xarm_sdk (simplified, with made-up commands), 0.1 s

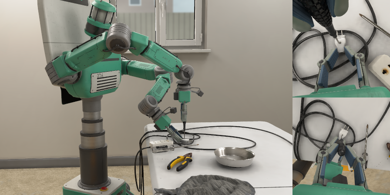R 580 -91 855, 0 0 -100, 41 -91 0, 16. L 559 -97 758, 68 14 -72, 20 -98 0, 17. Base. Camera 1001 -1444 1168, -41 90 -15, 91 41 -1
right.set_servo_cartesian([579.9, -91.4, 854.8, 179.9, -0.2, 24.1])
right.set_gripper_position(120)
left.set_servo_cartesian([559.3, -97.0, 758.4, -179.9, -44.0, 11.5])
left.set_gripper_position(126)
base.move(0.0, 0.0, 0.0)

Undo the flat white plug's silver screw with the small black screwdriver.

right.set_servo_cartesian([581.1, -93.3, 855.1, 180.0, -0.2, 52.6])
right.set_gripper_position(56)
left.set_servo_cartesian([559.5, -97.2, 757.9, -179.9, -43.9, 11.4])
left.set_gripper_position(72)
base.move(-0.1, -0.1, 0.0)
